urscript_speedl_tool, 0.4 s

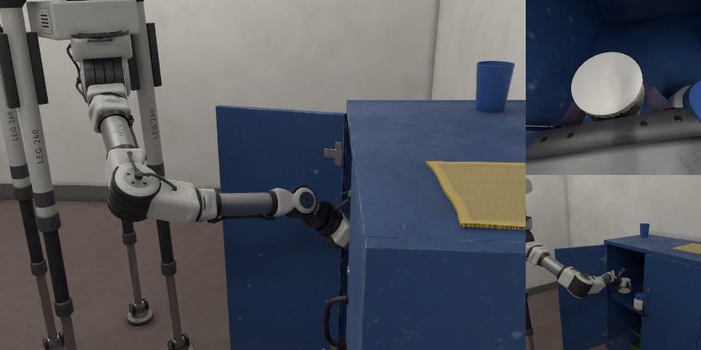R 243 591 1076, 79 60 12, 15 0 -99, 86. Camera 1171, -1 35 94, 100 3 0

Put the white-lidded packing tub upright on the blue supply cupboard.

speedl(in_tool([0.063, -0.013, -0.222, -0.01, -0.09, 0.01]), a=5)
rq_move(66)
